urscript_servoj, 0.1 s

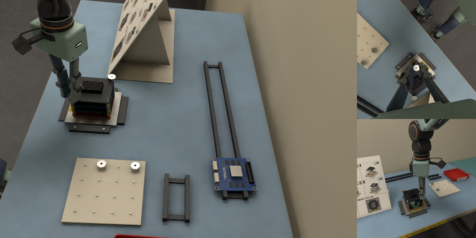R joints -15 2 1 120 0 58 135, 377 103 99, 0 0 -100, -88 47 0, 18. Torso joints 225. Base. Camera 585 -499 675, 6 68 -73, 100 1 9
servoj([-0.2698, 0.0377, 0.0217, 2.0993, -0.0027, 1.0041, 2.3551])
rq_move(223)
set_torso([0.225])
set_base([0.000, 0.000, 0.0000])

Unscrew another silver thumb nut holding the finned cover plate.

servoj([-0.2572, 0.0376, 0.0339, 2.0995, -0.0027, 1.0037, 1.9013])
rq_move(232)
set_base([0.000, 0.000, 0.0001])
